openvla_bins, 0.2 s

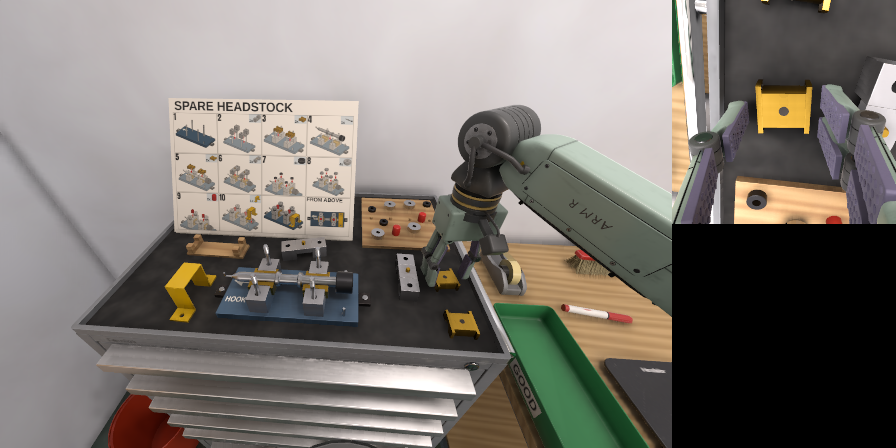R 205 85 473, 0 80 61, -100 4 -5, 54. Base. Camera 1348, 0 -80 -61

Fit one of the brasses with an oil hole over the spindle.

128 130 130 128 128 128 116 128 128 128
